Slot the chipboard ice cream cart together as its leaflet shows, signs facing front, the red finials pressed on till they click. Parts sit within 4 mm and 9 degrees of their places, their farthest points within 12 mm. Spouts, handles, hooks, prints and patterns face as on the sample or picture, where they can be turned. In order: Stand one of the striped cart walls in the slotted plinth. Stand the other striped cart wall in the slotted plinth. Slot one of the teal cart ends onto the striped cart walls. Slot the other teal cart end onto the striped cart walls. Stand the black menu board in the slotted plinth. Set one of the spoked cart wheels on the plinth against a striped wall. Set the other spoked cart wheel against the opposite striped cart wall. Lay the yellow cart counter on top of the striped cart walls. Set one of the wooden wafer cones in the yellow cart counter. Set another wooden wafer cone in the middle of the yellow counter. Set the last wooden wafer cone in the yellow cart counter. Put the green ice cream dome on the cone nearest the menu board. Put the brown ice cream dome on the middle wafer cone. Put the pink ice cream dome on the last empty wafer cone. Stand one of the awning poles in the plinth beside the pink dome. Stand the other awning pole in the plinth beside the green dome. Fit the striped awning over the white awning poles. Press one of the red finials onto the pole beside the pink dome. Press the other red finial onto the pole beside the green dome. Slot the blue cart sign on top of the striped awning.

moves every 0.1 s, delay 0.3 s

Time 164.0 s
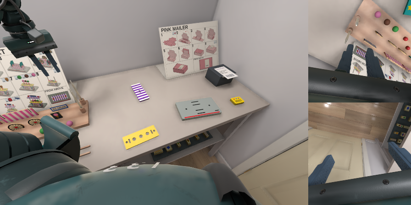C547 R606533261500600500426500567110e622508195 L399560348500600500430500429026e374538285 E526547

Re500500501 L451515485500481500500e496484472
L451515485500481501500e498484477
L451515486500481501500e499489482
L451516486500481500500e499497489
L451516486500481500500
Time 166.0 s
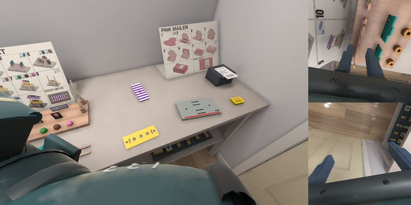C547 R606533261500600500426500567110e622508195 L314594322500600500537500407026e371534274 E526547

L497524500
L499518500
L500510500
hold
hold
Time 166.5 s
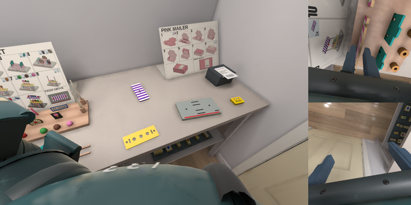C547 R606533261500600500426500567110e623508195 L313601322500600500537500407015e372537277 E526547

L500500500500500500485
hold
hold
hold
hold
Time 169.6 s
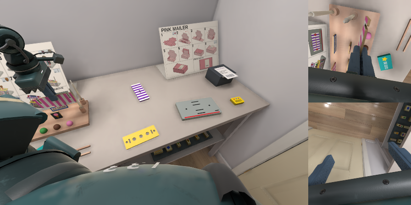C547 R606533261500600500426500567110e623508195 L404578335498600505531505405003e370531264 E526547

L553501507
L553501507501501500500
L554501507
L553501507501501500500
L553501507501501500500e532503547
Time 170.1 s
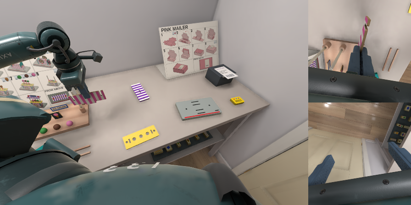C547 R606533261500600500426500567110e622508195 L434578339498600506528506404003e375532287 E526547

L553501507501501500500e536501544
L553501507501501500500e540500541
L554501508501502500500
L553500508
L554501507501501500500
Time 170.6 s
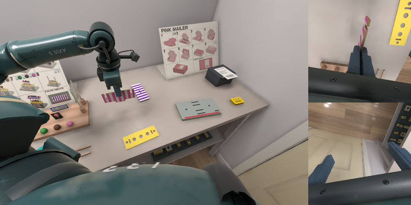C547 R606534261500600500426500567110e623508195 L464579343498600507526507404003e392534313 E526547

L554501507501501500500
L554501508501502499500
L554500508502502499500
L554500508
L554501508501501500500
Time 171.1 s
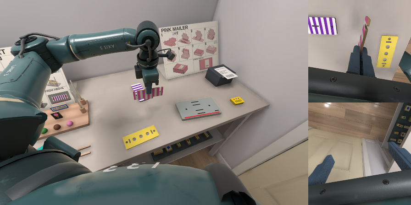C547 R606534261500600500426500567110e622508195 L494580347497600508524508403003e418535331 E526547

L554501509501501500500
L555500509502501500500
L555500508502502499500
L554501508502502499500
L552505509502502500500
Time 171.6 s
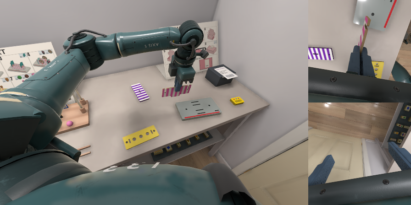C547 R606534261500600500426500567110e622508195 L523580351497600509522510403003e448535337 E526547

L540521507
L526536505
L512541503
L503534502
L499519501500500499500
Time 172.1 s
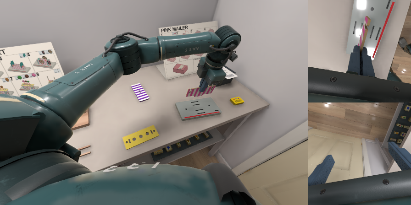C547 R606534261500600500426500567110e622508195 L549587354497599511520512403003e476535332 E526547

L499507501
hold
hold
L499502502
L499505504500500501500
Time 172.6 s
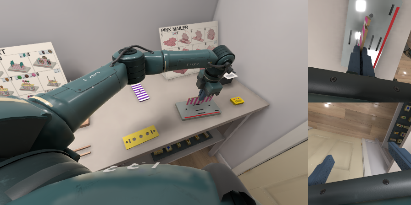C547 R606534261500600500426500567110e622508195 L551598355498599512520512403003e479542330 E526547

L500507505500499501500
L501507504500499501500
L500506503
L500504501
L500502499
L500501498
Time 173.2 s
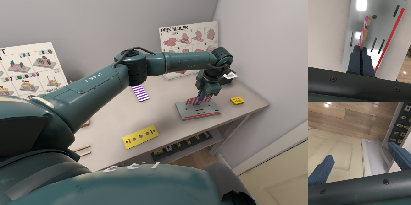C547 R606534261500600500426500567110e622508195 L551601357496599511521512403003e481543329 E526547

L500501498
L500501499498500500500
L500501502493500499500
L500502505488500497500
L499505504491500498500
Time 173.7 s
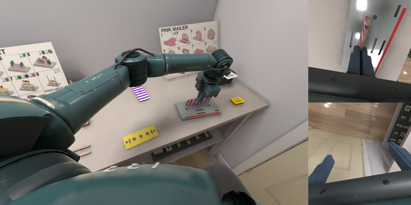C547 R606534261500600500426500567110e622508195 L551602357496599512521512403003e481543329 E526547

L499507502
L500508501
L499507501
L499506501
hold
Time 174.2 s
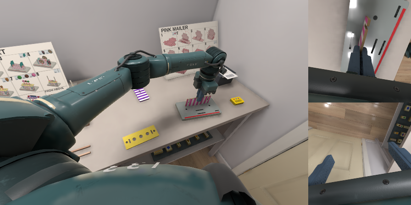C547 R606534261500600500426500567110e622508195 L551604358499600499521499402003e483545328 E526547

hold
L499503501
L499500501500500500513
hold
hold
hold
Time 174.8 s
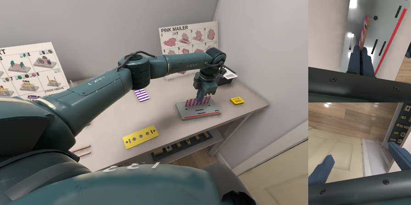C547 R606534261500600500426500567110e623508195 L551605358499600499521499402003e483545328 E526547

L501497500
L500485500
L497473499501500500510
L483470494500499500500
L467474488
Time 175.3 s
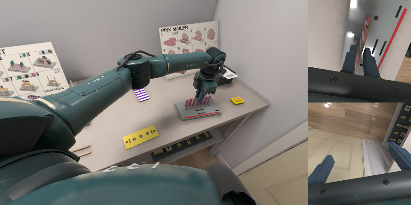C547 R606534261500600500426500567110e622508195 L551604358499600499521499402016e483545328 E526547

L455485485
L450495483500499500500
L448501481499498501500
L448501481
L448500481499499500500
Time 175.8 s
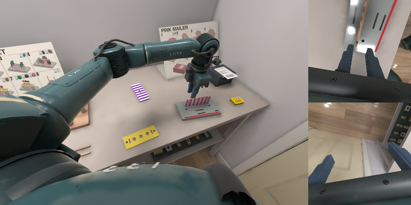C547 R606534261500600500426500567110e623508195 L536591353499600500521500402026e466540334 E526547

L449500482499499500500
L448500482
L448500482499499500500
L449501482499498500500
L449501482
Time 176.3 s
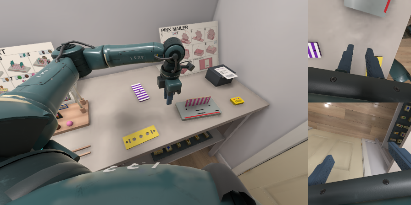C547 R606534261500600500426500567110e622508195 L508591344499600500524501403026e437542336 E526547

L449500482499499501500
L450500482499499501500
L449500482499498500500
L449500484
L449500486
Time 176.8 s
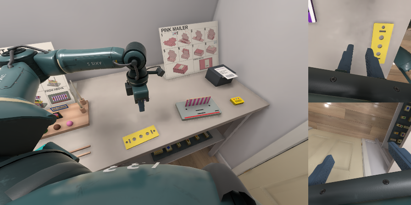C547 R606534261500600500426500567110e622508195 L480591334499600500526500403026e409541326 E526547

L448499489500499500500
L448499492500498500500
L448500495
L448500499e477488448
L448500502500499500500e483492450
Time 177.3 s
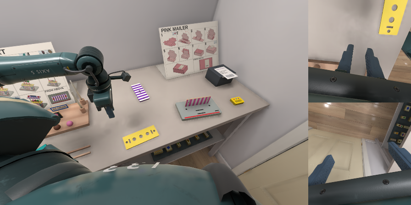C547 R606534261500600500426500567110e622508195 L452590327500600500528500404026e383535303 E526547

L448500504500498500500
L448500505
L447500506500499501500
L447499507
L448500507500499500500e499497477
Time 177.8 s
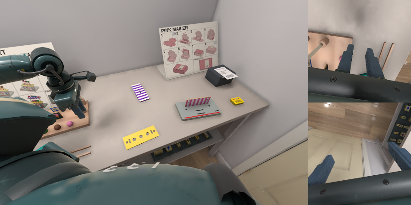C547 R606534261500600500426500567110e623508195 L423591327500600500531500405026e372529275 E526547

L447500506500498500500e500501482
L446500507
L447499507501499501500
L448500506
L447500506500499501500e500501500
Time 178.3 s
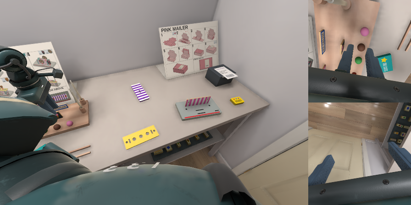C547 R606534261500600500426500567110e622508195 L394590330500600499533499406026e370526260 E526547

L446500507e500503502
L447500507500499500500e499505508
L447501506500498500500
L450504506
L463513505
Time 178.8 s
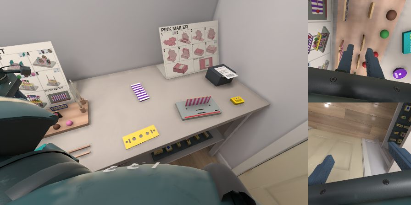C547 R606533261500600500426500567110e622507195 L364589333500600500534500406026e370526258 E526547

L479519504
L491515502
L498505501501500501500
hold
L501500500
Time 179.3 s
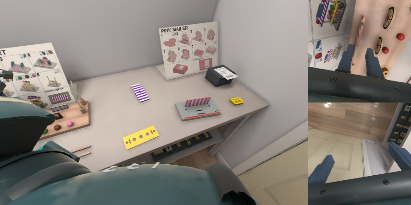C547 R606534261500600500426500567110e623508194 L345596334501600499536499407026e370529265 E526547

L500502500500500500489
L499510501500499500500
L498517502
L499518502e500506506
L500515500e500506502
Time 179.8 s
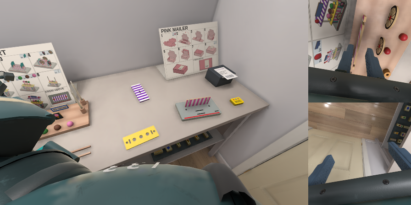C547 R606534261500600500426500567110e623508194 L345597335500600500536500407026e370529265 E526547

L500508499
hold
hold
L500500500500500501485
hold
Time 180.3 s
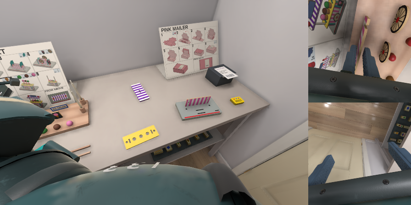C547 R606533261500600500426500567110e622508195 L344604335500600500537500407015e370530267 E526547

hold
hold
L500497500
L500485500
L501471500
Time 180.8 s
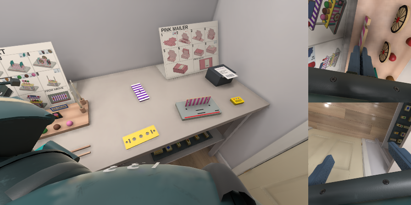C547 R606533261500600500426500567110e622508195 L344604335499600501537501407003e370530266 E526547

L509461500
L519460499e500493488
L535475498e500496486
L548491497500501499500e500497487
L554500497500502499500e500499489
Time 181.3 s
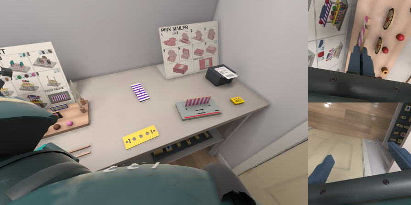C547 R606533261500600500426500567110e622508195 L347590335499600501537501407003e370528264 E526547

L556502497501501499500e500500493
L556503497501501499500e500500497
L555503497e500499502
L556503497500501500500e500500508
L555502497501502500500e500502511
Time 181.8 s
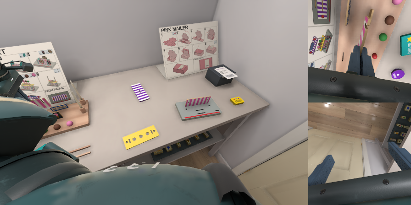C547 R606534261500600500426500567110e622508195 L373586334499600502535502406003e370526258 E526547

L555502496e500503515
L555502496500501499500e501503522
L554502496500501499500e503504528
L553502497501502500500e503506530
L554502497
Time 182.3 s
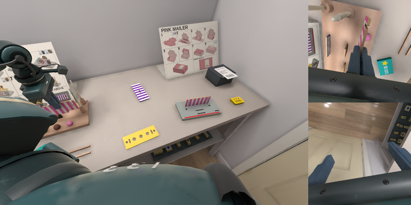C547 R606534261500600500426500567110e622508195 L403588332498600503533504406003e370527262 E526547

L554502497
L553502498500501500500
L554502500501502500500
L554502501
L553501503501501500500
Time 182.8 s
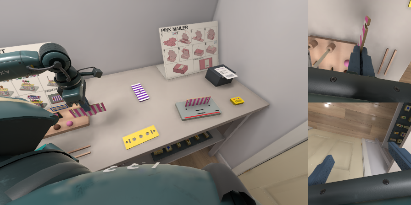C547 R606534261500600500426500567110e622508195 L433589331498600505531505405003e373530281 E526547

L552501505
L553502506500501500500
L553502507501502500500e545509543
L553502509e549506538
L553502509501501500500e551506533
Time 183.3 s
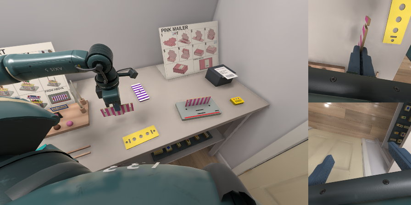C547 R606534261500600500426500567110e623508195 L463590333497600506528507404003e388537309 E526547

L553502509501502500500e553505528
L553502510
L553502509501501500500
L553501509502501500500
L554501509502502500500
